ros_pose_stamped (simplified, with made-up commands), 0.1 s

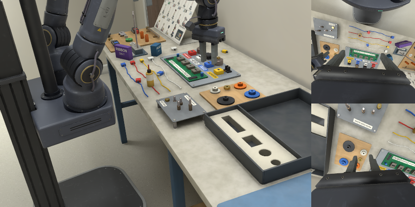R 490 -310 153, 0 0 -100, -29 96 0, 36. L 375 -47 347, 0 0 -100, 0 100 0, 110. Camera -180 -1271 616, 37 80 -47, 88 -46 -10
right_pose: {position: {x: 0.4897, y: -0.3103, z: 0.1526}, orientation: {x: 0.148, y: -0.989, z: 0.001, w: 0.003}}
right_gripper: {position: 0.0356}
left_pose: {position: {x: 0.3751, y: -0.0474, z: 0.3471}, orientation: {x: 0.000, y: -1.000, z: -0.001, w: 0.001}}
left_gripper: {position: 0.1100}

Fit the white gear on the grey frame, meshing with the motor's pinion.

right_pose: {position: {x: 0.5122, y: -0.3029, z: 0.1076}, orientation: {x: 0.178, y: -0.984, z: -0.001, w: -0.003}}
left_pose: {position: {x: 0.3748, y: -0.0475, z: 0.3472}, orientation: {x: 0.000, y: -1.000, z: -0.001, w: 0.001}}
